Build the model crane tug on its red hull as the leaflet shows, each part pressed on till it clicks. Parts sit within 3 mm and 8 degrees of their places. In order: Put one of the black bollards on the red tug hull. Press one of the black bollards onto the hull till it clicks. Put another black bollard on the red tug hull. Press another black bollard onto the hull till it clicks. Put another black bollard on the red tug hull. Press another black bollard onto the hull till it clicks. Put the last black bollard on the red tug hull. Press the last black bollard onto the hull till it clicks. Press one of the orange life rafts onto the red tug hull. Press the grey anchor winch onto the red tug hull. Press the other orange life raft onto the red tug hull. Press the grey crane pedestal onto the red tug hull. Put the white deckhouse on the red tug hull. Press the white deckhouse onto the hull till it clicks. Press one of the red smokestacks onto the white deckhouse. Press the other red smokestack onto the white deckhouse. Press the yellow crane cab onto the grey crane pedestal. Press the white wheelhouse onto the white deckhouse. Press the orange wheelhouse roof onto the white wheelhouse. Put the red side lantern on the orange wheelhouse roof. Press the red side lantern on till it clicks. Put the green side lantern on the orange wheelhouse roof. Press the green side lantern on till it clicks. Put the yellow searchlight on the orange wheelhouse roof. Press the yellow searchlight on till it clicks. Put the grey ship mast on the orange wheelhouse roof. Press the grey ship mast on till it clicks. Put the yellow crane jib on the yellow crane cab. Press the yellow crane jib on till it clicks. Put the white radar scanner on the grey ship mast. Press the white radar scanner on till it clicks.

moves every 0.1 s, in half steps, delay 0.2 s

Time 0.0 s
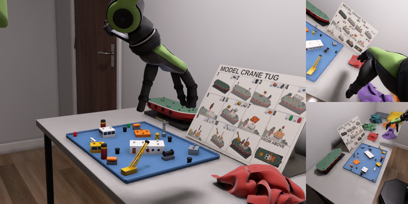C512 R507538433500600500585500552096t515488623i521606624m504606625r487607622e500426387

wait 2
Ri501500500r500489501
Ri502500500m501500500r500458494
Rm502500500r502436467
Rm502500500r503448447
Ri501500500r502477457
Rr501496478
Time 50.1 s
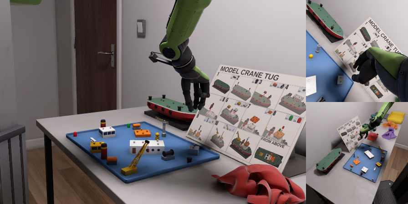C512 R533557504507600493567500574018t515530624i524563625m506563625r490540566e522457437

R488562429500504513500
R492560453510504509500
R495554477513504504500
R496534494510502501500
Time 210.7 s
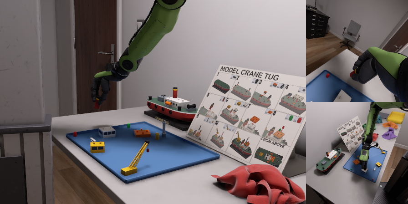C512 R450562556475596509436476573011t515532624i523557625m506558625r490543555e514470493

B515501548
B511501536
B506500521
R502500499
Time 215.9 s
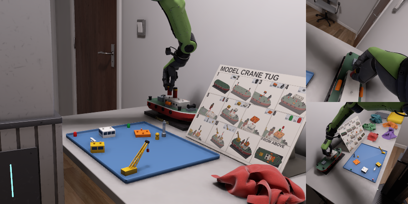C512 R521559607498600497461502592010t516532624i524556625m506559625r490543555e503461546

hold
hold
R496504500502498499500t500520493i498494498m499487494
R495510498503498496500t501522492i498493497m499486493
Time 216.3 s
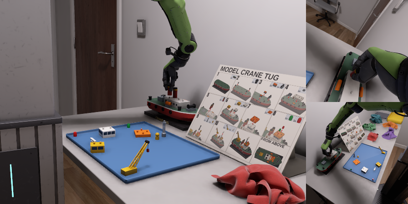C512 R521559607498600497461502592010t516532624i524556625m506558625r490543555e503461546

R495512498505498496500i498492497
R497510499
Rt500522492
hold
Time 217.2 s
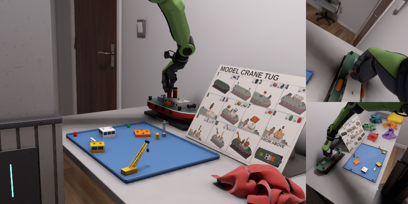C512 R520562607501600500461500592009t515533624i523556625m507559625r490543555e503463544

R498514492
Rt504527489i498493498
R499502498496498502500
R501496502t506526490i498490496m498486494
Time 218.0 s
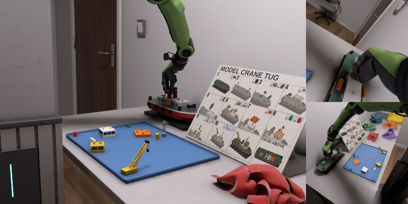C512 R520563607501600501461500592009t513532624i523554624m505559625r490543555e503463544

Rt502514496i499495498m500493497
Rt499500500i500499500m501500500
Rt500499500i500502500m500502500
Rt500498500i500503500m500503500
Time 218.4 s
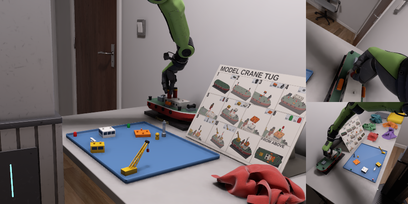C512 R520563607501600500461500592010t513532624i523554624m505559625r490543555e503463544

Rt500497500i500504500m499504500
Rt501493499i500511500m500507500r500499502
Rt502485500i500519501m500515500r500499505
Rt502489500i500517501m501513500r500499506
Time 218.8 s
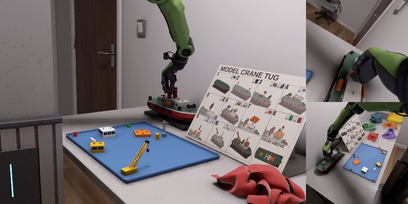C512 R520563607501600500461500592016t512529624i523557624m505562625r490543555e503463544

Rr500499505
Rt501499500i500504500m501503500r500499505
Rr500499504
Rr500499503
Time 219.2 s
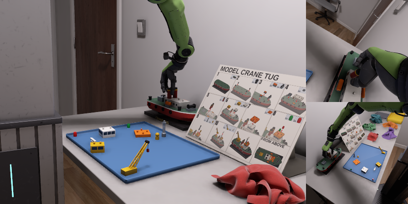C512 R520563607501600500461500592044t514516624i523575625m506576625r490542561e503463544

R500486500497498504500
R503462501492492511500
R504440503487488519500
R502426504486486522500
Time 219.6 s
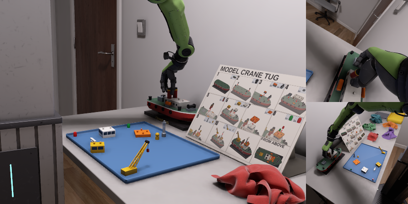C512 R520562607500600500460500592045t515516624i523577625m506577625r490540565e503462545

R479448503492484520500
R441492506499478512500
R411530509507478505500
R401542512513482500500
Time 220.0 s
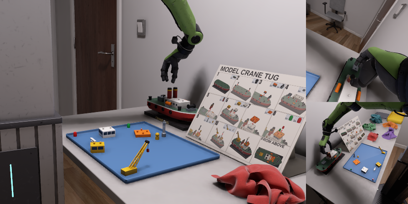C512 R519549608487599491451502587045t515516624i523577625m506577625r490540566e502457551

R400544508515486499500
R398542500513488500500
R396538487512490503500
R397536478511492504500
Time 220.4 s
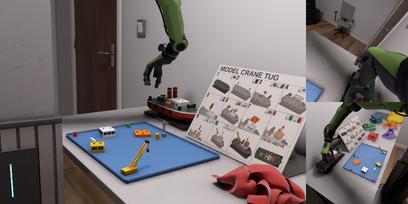C512 R499557610486599496440495580045t515516624i523577625m506577625r490540566e502458550

R399532470509496505500
R401530461506498504500
R402526454506498504500
R405524446506500504500
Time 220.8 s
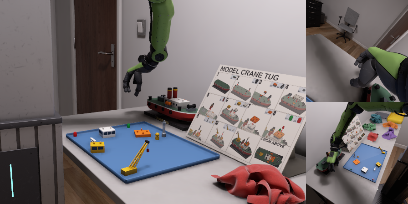C512 R478565606485599503436488575045t515516624i523577625m506577625r490540566e503463544

R411520438504502503500
R414516432503504501500
R418514426500506500500
R422512420499510498500
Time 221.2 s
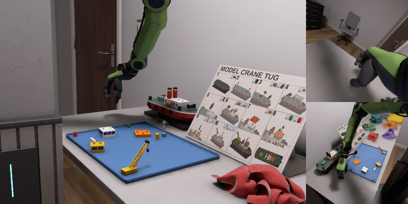C512 R458570595483598507436483575045t515516624i523577625m506577625r490540566e503470534

R428510415497512495500
R435508411494516492500
R444506407491518486500
R452504405487518482500
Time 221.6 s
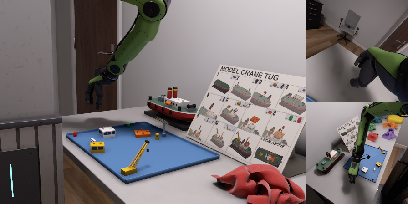C512 R442573579485599508441485579045t515516624i523577625m506577625r490540566e501479518

R459504415485518483500
R465506432486516489500
R477506456490512494500
R491502480
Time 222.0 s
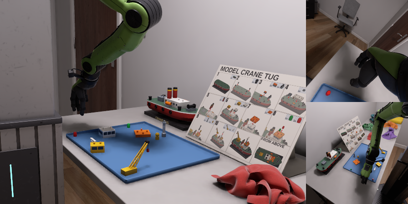C512 R432575559497600501451498587045t515516624i523577625m506577625r490540566e491488494

R500500496
hold
hold
hold
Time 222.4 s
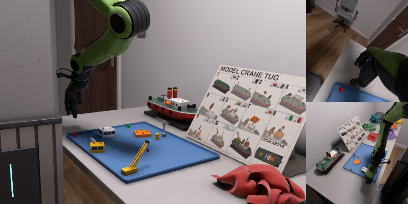C512 R429575554500600497456503590045t515516624i523577625m506577625r490540566e485491486

B499500499
B491500491
B477500477
B462501460
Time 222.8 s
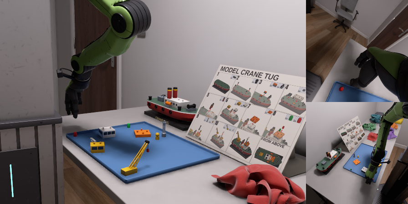C512 R429575554500600497456503590045t515516624i523577625m506577625r490540566e485491486

B451502448
R504498491 B444503441
B444503443
B449502449
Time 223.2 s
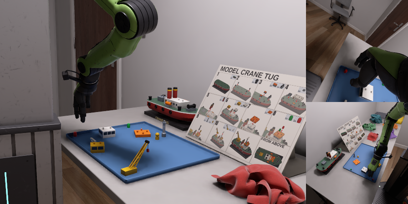C512 R441575538500600497465503594045t515516624i523577625m506577625r490540566e490491465

B461502461
B476501475
hold
hold
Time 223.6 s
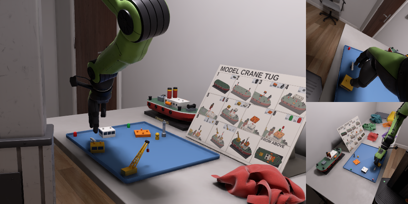C512 R457575509499600497479502598045t515516624i523577625m506577625r490540566e494491431

hold
R498500501
hold
hold
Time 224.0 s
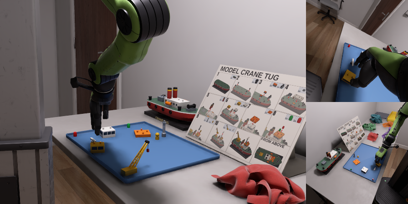C512 R458576508499600497481503598045t515516624i523577625m506577625r490540566e494491428

hold
hold
hold
hold
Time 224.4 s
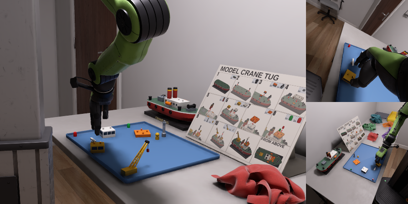C512 R458575507499600497481503598045t515516624i523577625m506577625r490540566e494491428

R500524497502502499500
R502548499504502499500
R500554500
R500546500502502499500
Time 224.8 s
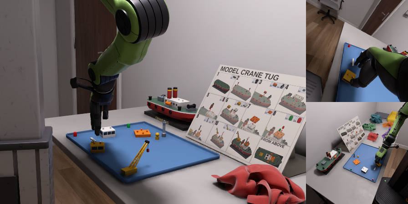C512 R458577507499600497481503598045t515516624i523577625m506577625r490540566e493492428

R498534501502502499500
R499524498
R499512498
R500504500
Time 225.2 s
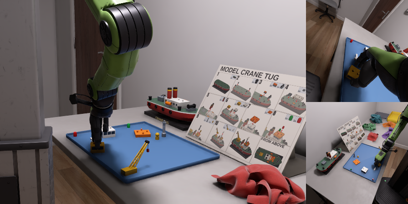C512 R458587507500600499482501598045t515516624i523577625m506577625r490540566e485498427

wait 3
R500500500
hold
R501500502
hold
hold
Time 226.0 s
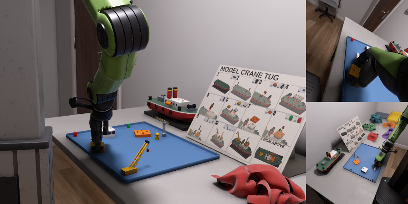C512 R458589507500600500482500598045t515516624i523577625m506577625r490540566e484499427

hold
Rt500505500i500495500m500495500
hold
Ri500495500m500495500
Rt500504500i500495500m500495500
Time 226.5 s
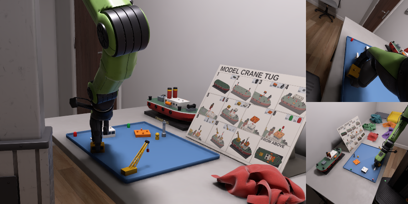C512 R458589507500600500483500598044t515517624i523576625m506576625r490540566e485499427

Ri500495500m500495500
Rt500500501i500495500m500495500
Rt501506499i500497499m500497499
Rt502521495i499492498m500493497r500500498
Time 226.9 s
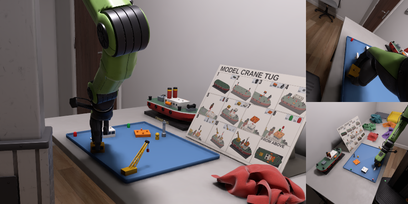C512 R458588507500600500483500598034t515521624i524570626m506570626r490540566e485499427

Rt503534489i498487496m500487495r500500497
Rt503535487i498484495m499485494
R501486502500498500500t503535487i498481494m499483493r500500497
R504462505499496498500t504534487m499482493r500500497
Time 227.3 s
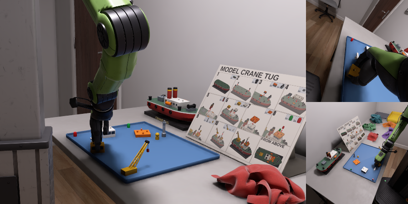C512 R458589507500600500483500598030t515523624i523569625m506569625r490540564e485499427

R508446525
R513442558502500496500r500500497
R515450588505504496500
R512460603507510496500
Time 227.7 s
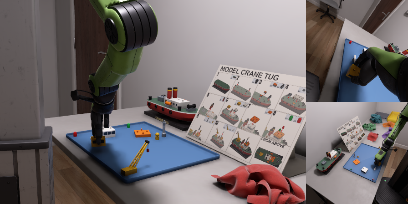C512 R459582509501600499481501598030t515524624i524569625m506569625r490540560e490496428

R513470607510514496500r500501498
R519476608510516496500
R526478607509518495500
R530476606509520495500r500501499
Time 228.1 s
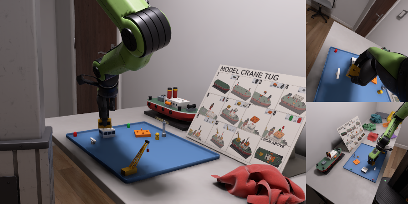C512 R462573529504600504487497599030t515524624i524569625m506569625r490541558e496500441

R536476606506522495500
R542474604506524495500
R548472601505526493500
R555470598503528495500
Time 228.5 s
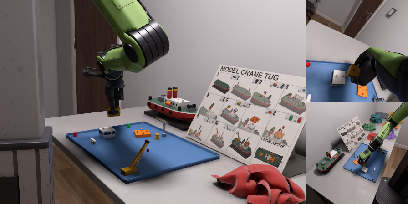C512 R468569551508599509501491600030t515524624i524569625m506569625r490542556e496507456

R560470594503532495500
R566468591503534497500
R566466586502536499500
R567464577500538500500
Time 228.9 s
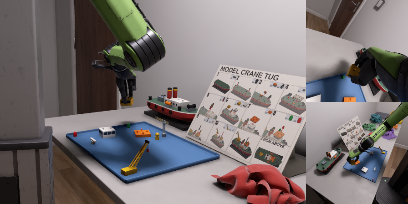C512 R479563571513599509521488597030t515524624i524569625m506569625r490542556e494511473

R566464567500538500500
R564466559498538501500
R559468550498538504500
R556468544498538504500
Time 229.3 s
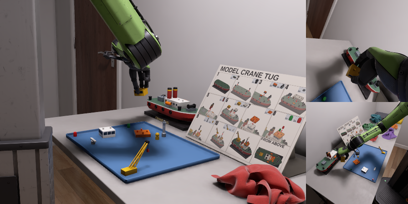C512 R492557587515599506546488588030t515524624i524569625m506569625r490542556e493511490

R553468537498538504500
R550468531497538505500
R543470529498534507500
R536474532502530509500
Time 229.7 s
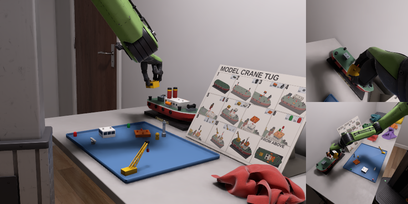C512 R503551597512599500569492572030t515524624i524569625m506569625r490542556e491508505

R524482527504520507500
hold
hold
R502498496502500499500
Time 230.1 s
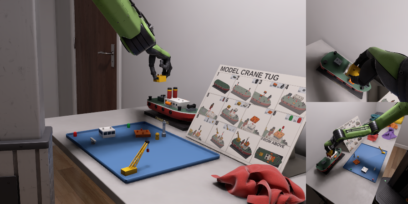C512 R510546603506600498583496556030t515524624i524569625m506569625r490542556e489504516

hold
hold
B504500499
B516500496
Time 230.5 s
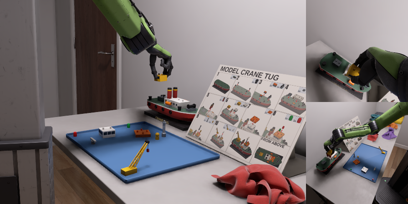C512 R511545603506600499584496555030t515524624i524569625m506569625r490542556e489504516

B532500490
B545499481
R496506511497500500500 B551498477
R501504504 B550498478
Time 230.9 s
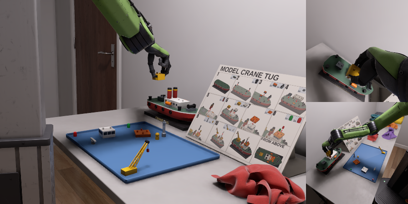C512 R509545609506600500583495555030t515524624i524569625m506569625r490542556e487504522

B540498483
R500496494 B524498488
hold
hold
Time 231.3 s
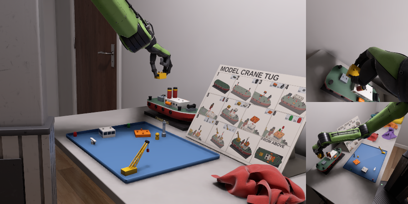C512 R512546626506600498586496552030t515524624i524569625m506569625r490542556e486503538

hold
hold
hold
hold
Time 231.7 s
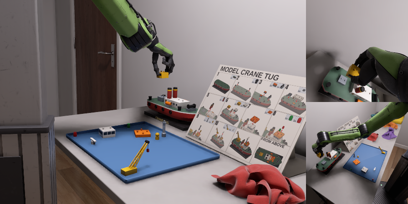C512 R514545625506600498586496550030t515524624i524569625m506569625r490542556e487503539

hold
hold
hold
hold
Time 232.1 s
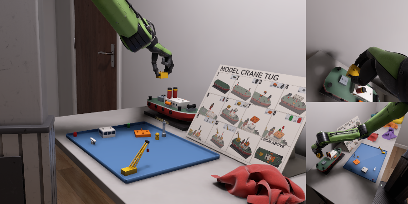C512 R513546626506600498586496551030t515524624i524569625m506569625r490542556e486503539

R503530500500500503500 B500500500
R507560496500498503500
R507576493500498506500
R506572497503496506500
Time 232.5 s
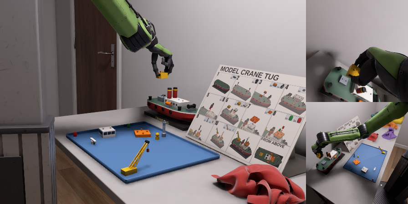C512 R513547626505600498586496551030t515524624i524569625m506569625r490542556e486504539

R501560499
R501542499501498504500
R501524499
R500516500
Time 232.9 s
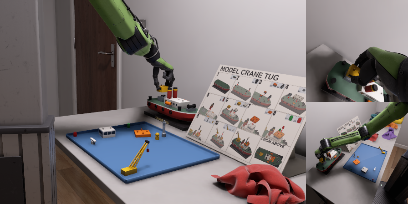C512 R514562625502600499585499553030t515524624i524569625m506569625r490542556e483506539

hold
hold
hold
R500506497t504539484i497479493m499480492r500501499
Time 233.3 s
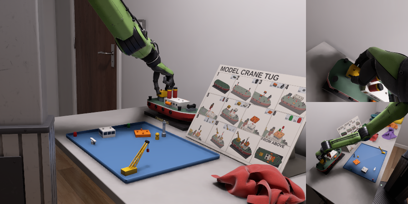C512 R514566625500600499585500553030t515524624i524569625m506569625r490542556e482506539

R502512496t504540483i497478493
R502518496
R503524494499500501500
R503530492
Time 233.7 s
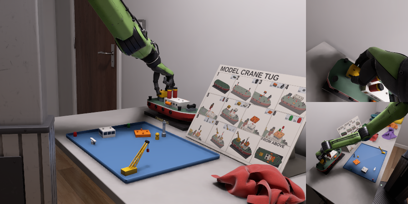C512 R514567625501600500585500553029t515524624i523569625m506569625r490543555e482506539

R504534490
R504534490
R504530490
R502516496
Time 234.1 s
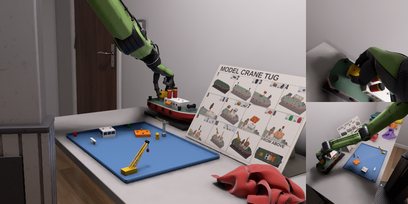C512 R514567625500600501585499553029t515524624i523569625m505569625r490543555e482506540

R500502500
R500500500
hold
R499502499500500500500
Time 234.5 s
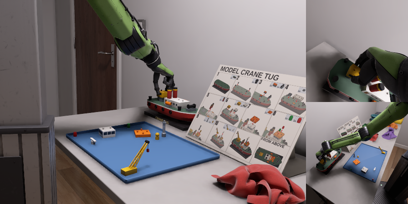C512 R514567625500600499585500553029t514524624i523569625m505569625r490543555e482506540

hold
Rt504531489i499483495m500484494
Rt501511498i500494499m500494499
Rt500499500i500501500m500501500
Rt500498500i499502500m500502500
